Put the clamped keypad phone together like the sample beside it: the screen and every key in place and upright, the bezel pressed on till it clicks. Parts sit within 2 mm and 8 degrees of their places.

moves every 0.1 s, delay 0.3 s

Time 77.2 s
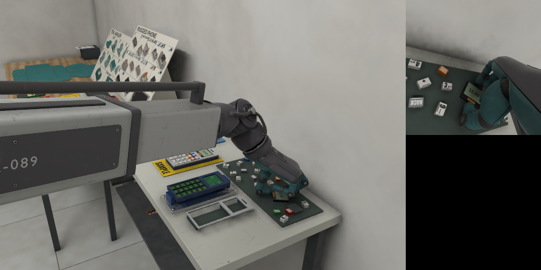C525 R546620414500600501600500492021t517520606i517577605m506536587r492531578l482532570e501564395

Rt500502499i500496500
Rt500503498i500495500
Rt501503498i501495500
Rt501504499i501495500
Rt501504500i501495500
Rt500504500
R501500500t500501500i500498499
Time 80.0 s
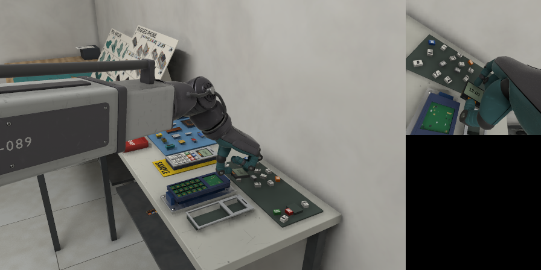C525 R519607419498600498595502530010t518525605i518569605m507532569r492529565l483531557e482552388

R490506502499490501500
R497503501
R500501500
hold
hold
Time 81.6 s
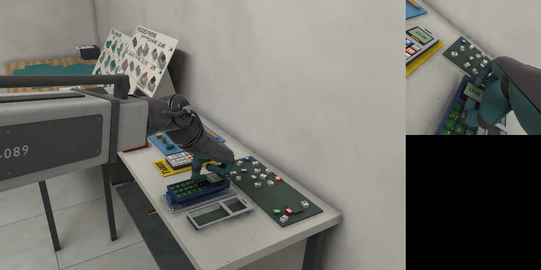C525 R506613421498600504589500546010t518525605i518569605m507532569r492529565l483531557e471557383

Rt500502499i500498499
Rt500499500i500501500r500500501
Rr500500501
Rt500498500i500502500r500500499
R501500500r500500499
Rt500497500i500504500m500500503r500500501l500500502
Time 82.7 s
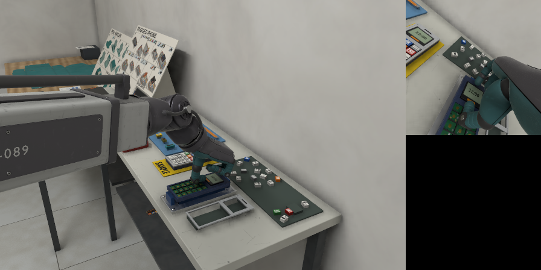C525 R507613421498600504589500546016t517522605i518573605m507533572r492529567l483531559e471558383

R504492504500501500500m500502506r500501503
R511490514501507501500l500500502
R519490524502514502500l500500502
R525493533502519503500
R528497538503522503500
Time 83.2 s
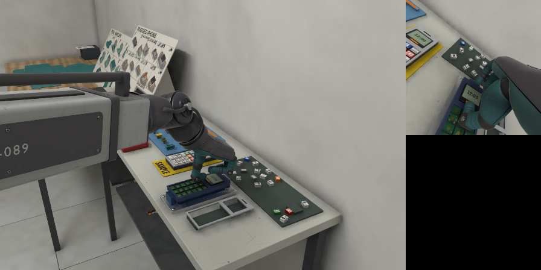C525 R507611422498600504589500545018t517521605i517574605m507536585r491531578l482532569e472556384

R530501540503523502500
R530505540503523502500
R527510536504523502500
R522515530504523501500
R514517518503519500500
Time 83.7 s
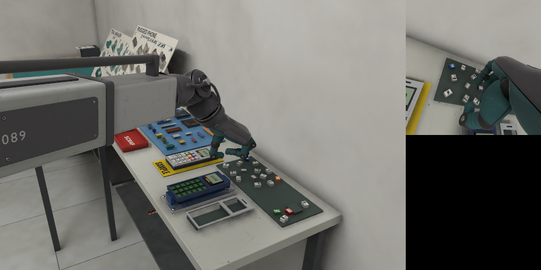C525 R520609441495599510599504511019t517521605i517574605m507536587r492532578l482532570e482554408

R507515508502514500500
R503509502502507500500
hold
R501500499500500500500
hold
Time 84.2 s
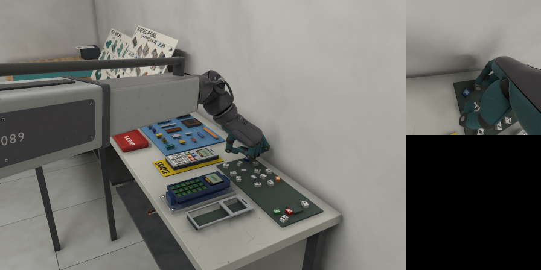C525 R530617455498599517596507473019t516521605i517574605m507536587r492532578l482532570e491561429

R501500500t501502499i500499500
R502504503t501505499i500495500
R504508505500501500500
R503508504t500504499i500495500
R502506501i500496500
R501504499t500502500
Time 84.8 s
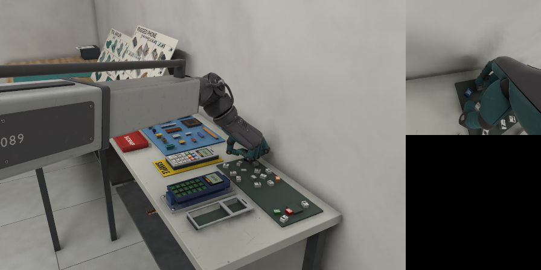C525 R530618455498598517596507471016t517523604i517573605m507536587r492532578l482532570e491562430

Rt500502500i500498500
Rt500499500
Rt500501499i500496499m500499498r500499498l501500499
Rt500505498i501493497m500498496r500499496l501499497
Rt501512496i502487494m500498496l501499496
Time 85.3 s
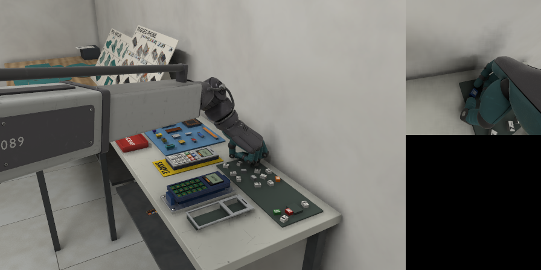C525 R531621456499598517595507470008t517528604i518567605m507536587r492532578l482532570e492565431

Rt502518492i504482489m500498496r500499496l502499496
Rt500497502i499502502m500502503r500500502l500501503
R501500500t500502500i500497500m500501503r500500501l500501503
Rt501510496i502490496m500500499r500500498l500501500
Rt501511495i502489494m500498496r500499496l501500497
Rt501511494i502488493r500499496l502499496
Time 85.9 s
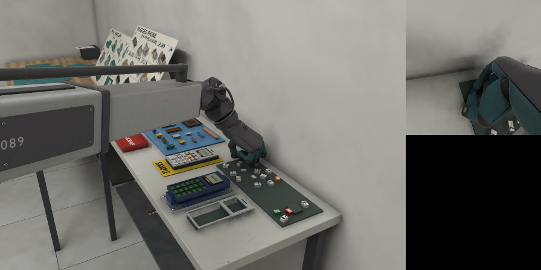C525 R531621456498598517595507470000t518534602i519558602m507534582r492530575l483531566e492565431

R501501500t501513493i502486492m500498496r500499496l501500496
R501498500t500510495i500489494m500499496r500499496l501500496
R500493499500499501500t500506496i500492496m500499496r500499496l501500496
R499487497499493501500t499505496i501494497m500499496r500499496l501500496
R497481494499485501500t499503496i501496498m500499496r500499496l501500496
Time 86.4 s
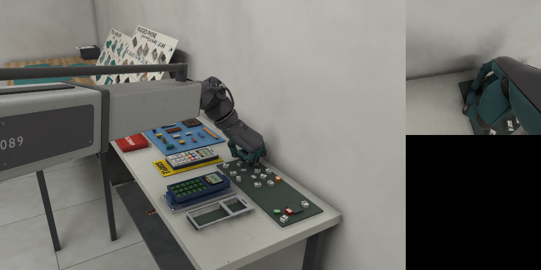C525 R531620456499598517595507470000t518535604i521558603m507533581r492530573l483531564e492564431

R494482490499477501500t499502497r500500496l500500498
R491485486498472501500t499501497i500497498m500501499l500500501
R489489484498470501500t499500498m500501502r499501501l500500504
R488492483498469501500i500498499m500502504r499501503l500500506
R487494483498469501500t499500499m500501505r499501504l500501506
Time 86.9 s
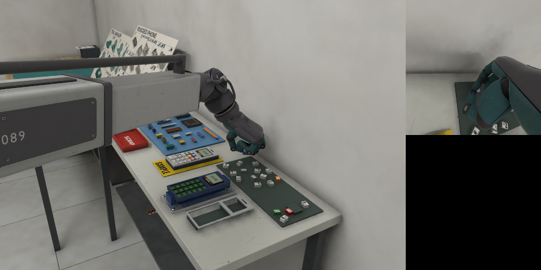C525 R529613454494599515599508492000t518535605i519558604m507532574r492529567l484531558e491558424

R488495483497470501500m500502505r500501504l500501505
R487496483497470501500t500499500m499501505l500501505
R487497483498469501500r500500502
R487498482498469500500m500501503l500500503
R486499482497469500500m500501502r500500501
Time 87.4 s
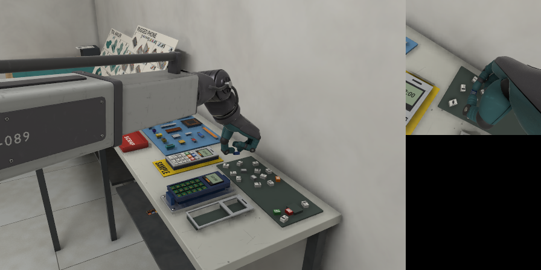C525 R521609444487599504587510548000t517534603i519558604m507534579r491530572l483531564e491553406

R486500482497469500500t500501500
R486500483497469500500
R486500482497470500500
R485501482498470500500
R485502482498469499500l500501501
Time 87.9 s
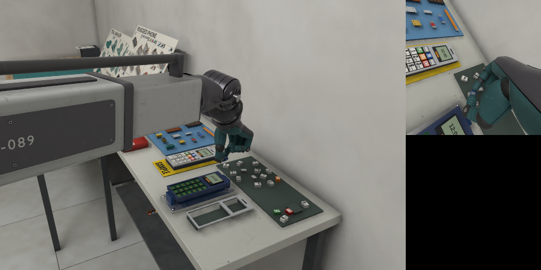C525 R513608434490599492546512588000t518533604i519557604m506535583r492530575l482531567e494551393

R485502482498469499500m500500501
R485503482498470499500l500501502
R486504482498472499500r500500501
R488506485498478499500
R491507489499485500500m500501501
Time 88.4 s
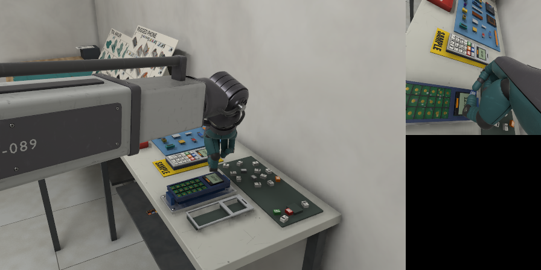C525 R505608424501599485489515598000t518534604i519557604m506535584r492530576l482532568e495550386

R496505494499492500500
hold
R501501499
hold
hold
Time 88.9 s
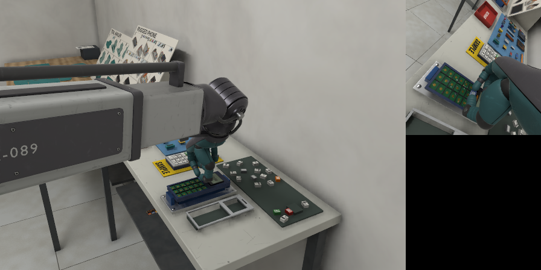C525 R500610417509599485456517588000t518534604i519557604m507536585r492531577l482532569e494552384

R500500500500500501500
R501500500499500503500
R501500500496500508500
R501500500494500511500
R502500501494500512500
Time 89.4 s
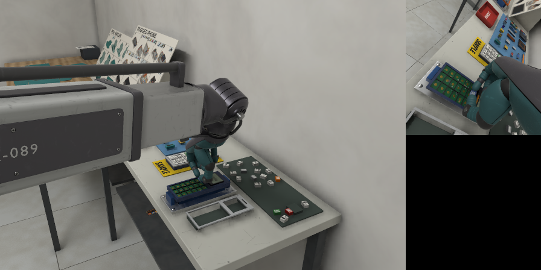C525 R500611417508599485455517588000t518534604i519557604m507536585r492531577l482532569e495552384

R502500501494500512500
R501501500494500511500
R501502500496501507500
R501503500
R501503500
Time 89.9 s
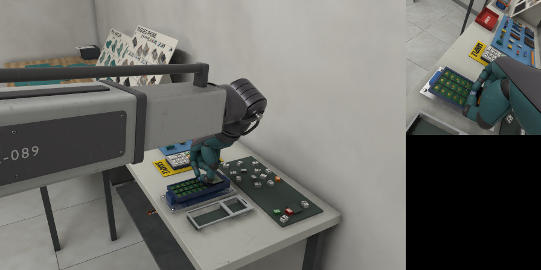C525 R499610417488596474452517586000t518534604i519557604m507536585r492531577l482532569e504554389

R501504500
R500504500
R499502500
R499501501
hold
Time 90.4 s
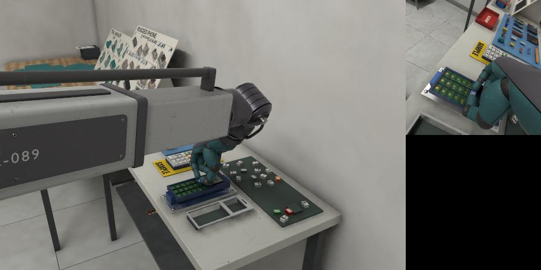C525 R499612417484595472452517586000t518534604i519557604m507536585r492531577l482532569e507556391

hold
hold
Ri500499500
Rt500499500i500501500
hold
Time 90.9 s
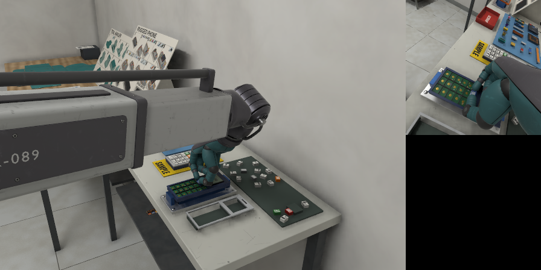C525 R499613417484595472452517586000t518534604i519557604m507536585r492531577l482532569e506557391

Rt500498500
Rt500497500i499505501
Rt500498500i499505501m500500501r500500501l500500501
Rt500499500r500501501
R501499499t500501500m500500501l500500502
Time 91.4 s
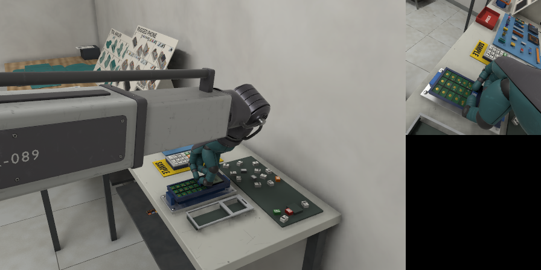C525 R498613417484595472452517586000t517532604i519558604m506536585r492531577l482532569e506557391

R502495500501500499500i500501500
R504491503503500498500
R514490510504505499500
R524490517503510501500
R532493523503512502500
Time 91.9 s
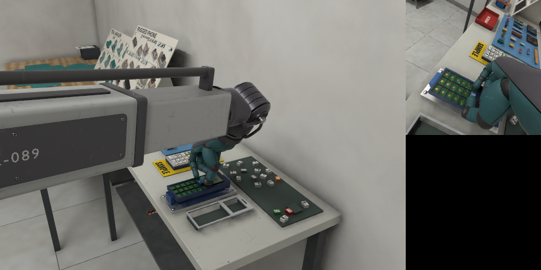C525 R499611417485595473452517586003t518531604i518563605m507536586r492532578l482532570e506556391

R537497527503513502500
R538500528504513501500
R537504527505513500500
R534510525506513499500
R530515522505512499500
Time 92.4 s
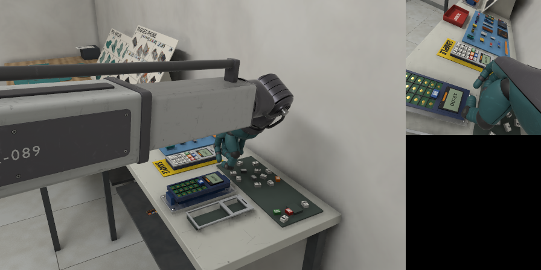C525 R514608429479596482470511595003t518531604i518563605m507536586r492532578l482532571e517553395

R520516514505512499500
R509515506505511498500
R502510501503507499500
hold
hold
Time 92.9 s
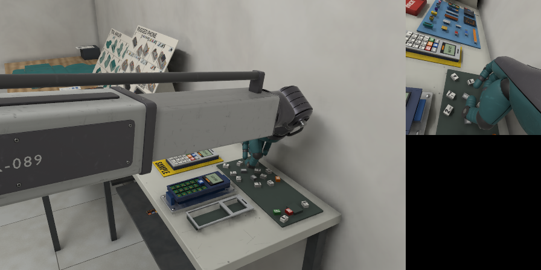C525 R529614441476597496493502600003t518532604i518563605m507536586r492532578l482532571e528560400

hold
R497504499500501500500
R495508498500502500500
R496508498
R499506499
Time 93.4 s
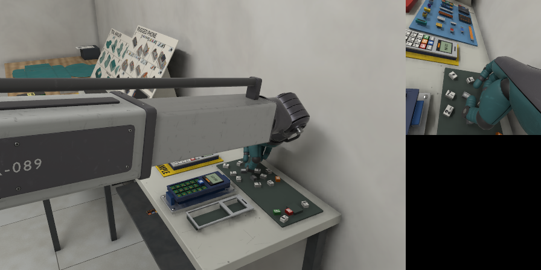C525 R529616441477597499497501600003t518532604i518563605m507536586r492532578l482532571e527563398

R501504500
R501501500
hold
hold
Rt500502500i500498500
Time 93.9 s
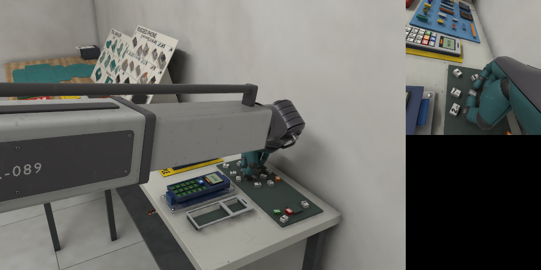C525 R527620441477597499499501600003t518532604i518563605m507536586r492532578l482532571e525566397

Rt500505500i501495499
hold
Rt500504500i501496499
hold
Rt500502500i500499500
Rt500500499
Rt500502498i500496498m500500499r500499498l501500499
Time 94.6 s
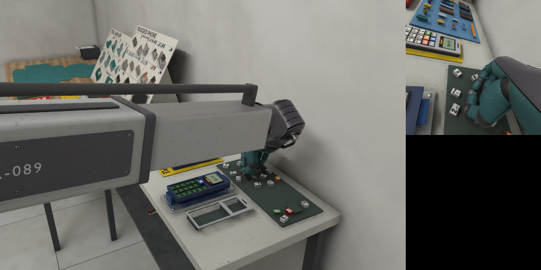C525 R527619441477597499499501600000t518536604i519558604m507536586r492532578l482532571e525566397

Rt500499500i500499500m500500501r499500500l500501500
Rt500501499i500498499m499500500r500500499
Rt500500501i500502501m500500501r499500500
R500496500
R500492500500499499500
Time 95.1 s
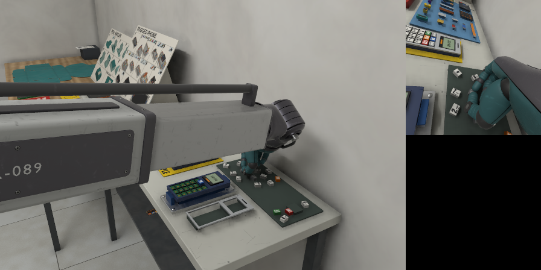C525 R527619441477597499499501600000t518538603i519556603m507536586r491531578l482532570e525565397

R498487499501493498500
R496483497501485496500r501500500
R493484495500478494500
R490485494499473493500
R487488493499471493500
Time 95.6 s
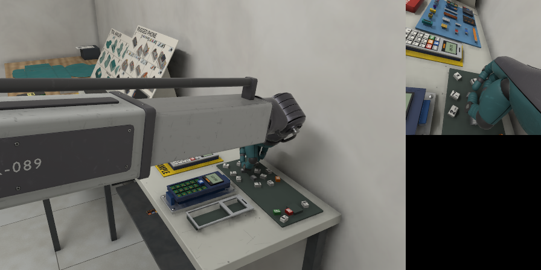C525 R527615441480598498491500600000t517538604i519557604m507536587r491531578l481533570e525562398

R485491492498470492500
R485493491497470492500
R484495490496471493500
R484497490495471494500
R484497489495471494500
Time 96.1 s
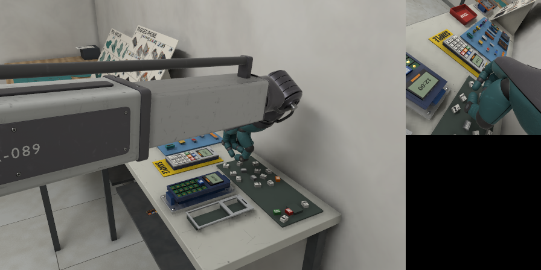C525 R520608436498600491442506581000t518538604i519558604m507536587r492532578l481533570e523554403

R483498489495471495500
R483499489494471496500
R484500490493470496500
R484500489493470497500
R484501489493471498500
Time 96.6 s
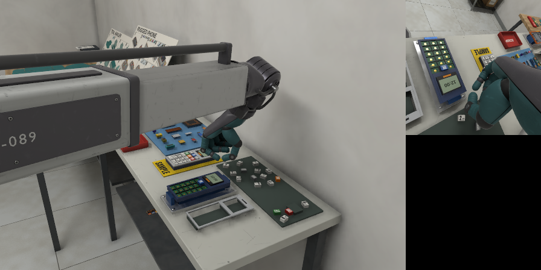C525 R511606430517598488410520537000t518538604i519558604m507536587r492532578l481533570e515549410

R484502489493471499500
R484503489494471500500
R485504489495473500500
R487506490496479500500
R489508491498485499500
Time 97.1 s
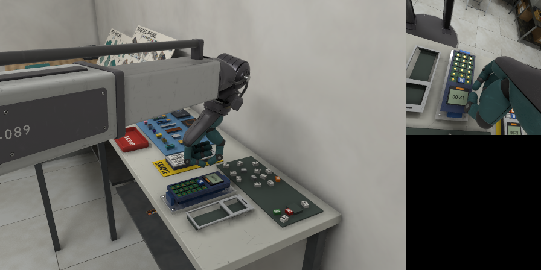C525 R503607424528595490405526480000t518538604i519558604m507536587r492532578l481533570e501549418

R494505495500492499500
R499502498500498500500
hold
hold
R502495501t500498500i499502501
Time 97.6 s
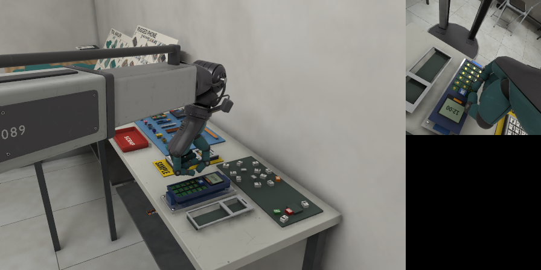C525 R497609421532595496416526452000t518538604i519558604m507536587r492532578l481533570e490552418

R504491502500501500500t500494501i499505501
R510490505502507500500t500494500i499506501
R516491509503515499500
R519494512504523500500
R519497512506529501500
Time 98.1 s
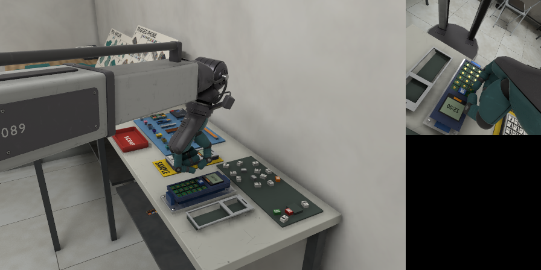C525 R498607421531595495415526455000t517535604i519560604m507536587r492532578l481533570e491550419

R520498512507531502500
R521499511507532502500
R520500512507533504500
R520500512506533505500
R521501511506532506500
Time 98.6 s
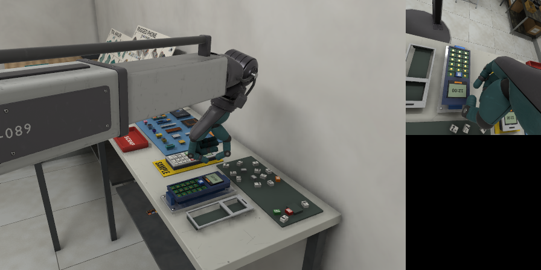C525 R508605428526596489404526503003t518532604i518564605m507536587r492532578l481533570e505547417

R521502511507532506500
R521504511507532507500
R520505510506532508500
R519507510505532508500
R519509509504532508500
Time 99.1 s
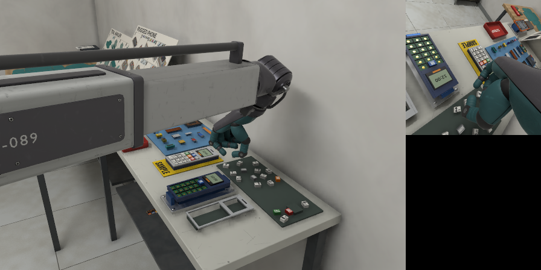C525 R518605435508599488423514562003t518532604i518564605m507536587r492532578l481533570e520548410

R517512509503531508500
R514516507502528508500
R510517505500522508500
R506516503498515507500
R502511500498508504500
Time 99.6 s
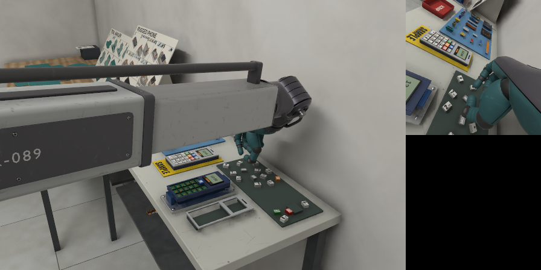C525 R527610441486599496471500596003t518532604i518564605m507536587r492532578l481533570e528556401

hold
hold
R501500500
R500501500
R497504499500501500500
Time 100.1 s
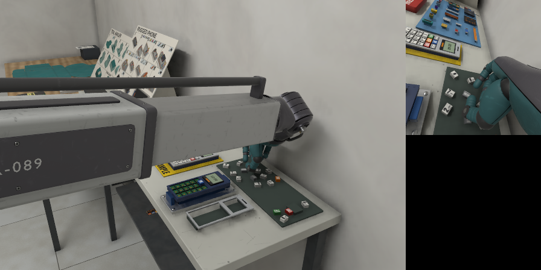C525 R529616442477597497490501599003t518532604i518564605m507536587r492532578l481533570e529563400

R494507499
R495509499
R499508499
R501504500
R501501500
hold
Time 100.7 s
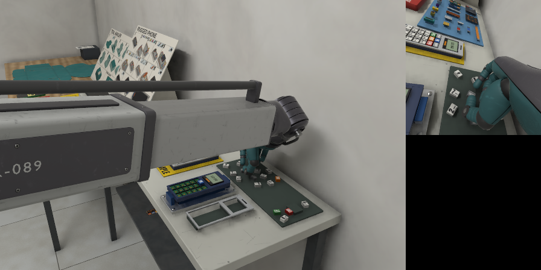C525 R527619441477597497491501600003t518532604i518564605m507536587r492532578l481533570e527565399

hold
Rt500502500i500498500
Rt500505500i501495499
hold
Ri501496499
hold
Rt500501500
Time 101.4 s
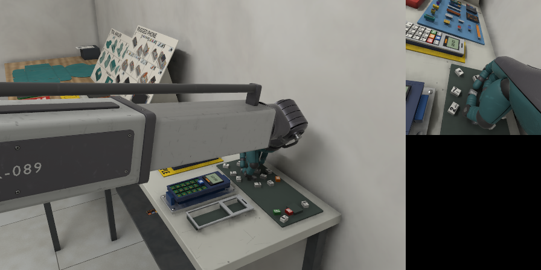C525 R527620441477597497490501600000t518535604i519561604m507536587r492532578l481533570e527566399

Rt500499499i500498499l501500500
Rt501505496i501493496m500499497r500499497l501499498
Rt500501500i499500500m499500500r499500500l501500500
Rt500503499i500497499r500500499
Rt500508496i501493496m500499497r500499496l501499498
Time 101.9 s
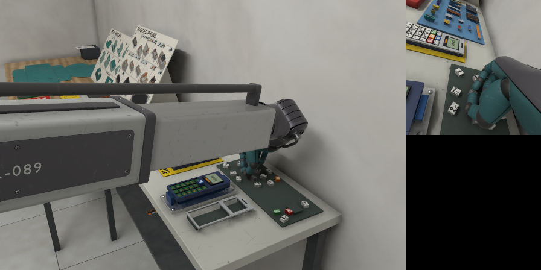C525 R527620441477597497490501600000t518537604i519557603m507536587r492532578l482533570e527566399

R500496500t501510494i502491494m501498496l501499496
R500492499501499499500t501507495i502493495m501498496l502499496
R498486498502493496500t501507496i501494497m500498496r500499496l502500496
R495482497502486494500t500505496i500496498m500498496r500499496l502500496
R490482495501478493500t500504497i500497499m500499496r500499496l501499496
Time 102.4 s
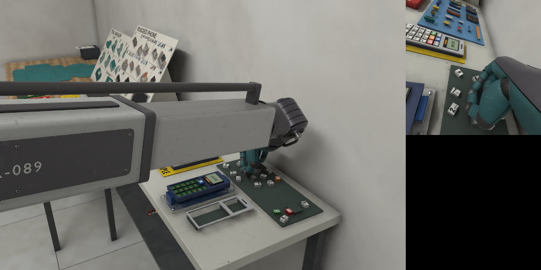C525 R527619441478597497490501600000t517537604i519556603m507534583r492530574l482531567e527565399

R487484493499471492500i500498499m500499496r500499496l500499497
R485488491497468492500t500503498i500498500m500500497r500500496l500500499
R484490490496467492500t500502498i500499499m500501499r500501498l500501501
R483493489495467492500m500501502r500501501l500501503
R481495488495467493500i500499499m500501504r499501503l500501505
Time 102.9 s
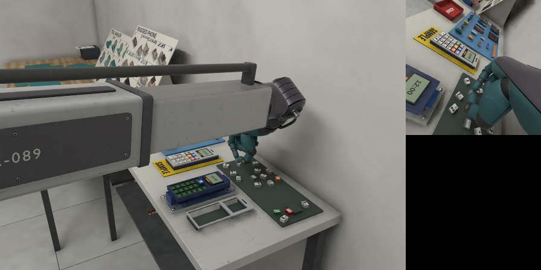C525 R523610438493600493453503588000t518537604i519557603m507532577r492529570l483530561e525556401

R481496488494467494500t499501499m500501504r499500503
R481498488494467494500t500502499i501497499m500501502
R482499488494468495500t500503499i501496498m500500499r500500498l501500500
R481499487493468495500m500500497r500499496l501500499
R481500487493467496500m500499497l501500498
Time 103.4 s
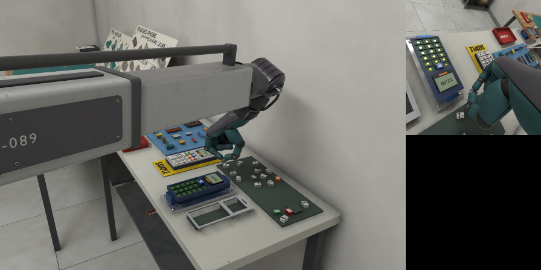C525 R513607432515598488412519543000t518538603i519557604m507534580r491530573l483531564e517550410

R482502487493467498500t500503498i500498499
R483503487493469500500t500502498r500500498l500500501
R483504488493472501500t500502499i500499500m500501502r500501500l500500502
R485506490495478500500t500501499m500501503r500501501l500500504
R489508492497485499500m500501504r500501502
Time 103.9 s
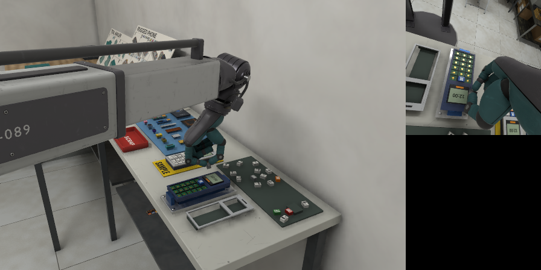C525 R503607425529595491406527481000t517537604i519557603m507533577r492529570l483531562e502549417

R494506495499492500500m500501504r500500502l500501504
Ri500499499r500500502
Rm499501503r500500502l500501503
R501500499
hold
